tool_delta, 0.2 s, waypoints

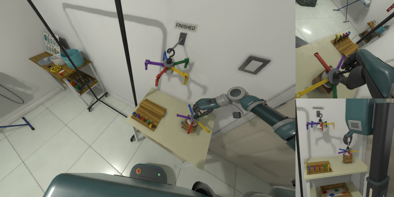R 333 571 304, 0 100 -2, -98 1 21, 16, tips 15 33 123, 21 62 124, 4 65 125, -12 67 122, -28 69 109. Base. Camera 788, 0 80 60, 100 0 0

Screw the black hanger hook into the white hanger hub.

R499503500500500552488t502509497i499497499m500497499r500498499l500497500 B500500500
